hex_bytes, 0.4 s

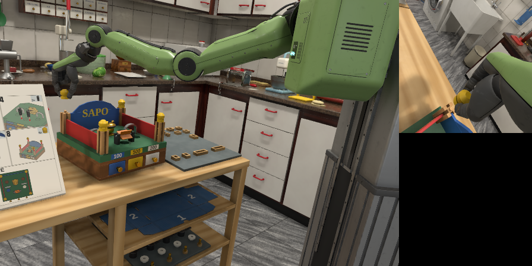R -412 211 1004, -3 100 2, -98 -3 20, 8, tips 17 30 124, 16 61 125, 6 45 62, -10 44 56. Base. Camera 1225, 3 28 96, 99 -12 0

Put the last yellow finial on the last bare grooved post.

7DC7F597C80E80280EFFF800800800800800800800800800800800800800800800
